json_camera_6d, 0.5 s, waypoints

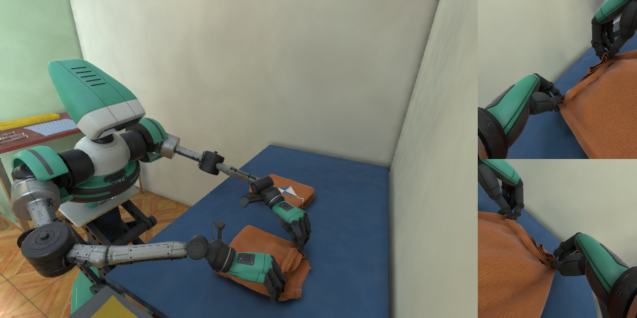R 90 322 617, 49 82 28, 85 -40 -34, 0, tips 16 42 125, 22 57 126, 4 53 126, -12 48 121, -27 50 110. L 181 263 751, 30 95 0, -51 16 84, 0, tips 15 -55 122, 21 -63 126, 5 -38 120, -12 -47 121, -28 -50 109. Base. Camera 585, 1 -91 -41
{"right": {"position": [0.090, 0.322, 0.617], "rotation": [0.166, -0.402, 0.900, 0.854, -0.398, -0.335], "gripper": 0.000, "thumb": [0.016, 0.042, 0.125], "index": [0.022, 0.057, 0.126], "middle": [0.004, 0.053, 0.126], "ring": [-0.012, 0.048, 0.121], "little": [-0.027, 0.050, 0.110]}, "left": {"position": [0.181, 0.263, 0.751], "rotation": [-0.803, 0.251, -0.540, -0.514, 0.165, 0.842], "gripper": 0.000, "thumb": [0.015, -0.055, 0.122], "index": [0.021, -0.063, 0.126], "middle": [0.005, -0.038, 0.120], "ring": [-0.012, -0.047, 0.121], "little": [-0.028, -0.050, 0.109]}, "base": [0.000, 0.000, 0.000]}

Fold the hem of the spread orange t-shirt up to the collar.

{"right": {"position": [0.090, 0.322, 0.617], "rotation": [0.166, -0.402, 0.900, 0.854, -0.398, -0.335], "gripper": 0.036, "thumb": [0.015, 0.022, 0.124], "index": [0.021, 0.071, 0.125], "middle": [0.004, 0.072, 0.125], "ring": [-0.012, 0.071, 0.122], "little": [-0.028, 0.070, 0.110]}, "left": {"position": [0.181, 0.264, 0.751], "rotation": [-0.803, 0.251, -0.540, -0.514, 0.166, 0.841], "gripper": 0.035, "thumb": [0.015, -0.020, 0.124], "index": [0.021, -0.070, 0.125], "middle": [0.004, -0.069, 0.126], "ring": [-0.012, -0.068, 0.122], "little": [-0.028, -0.072, 0.110]}, "base": [0.000, 0.000, 0.000]}
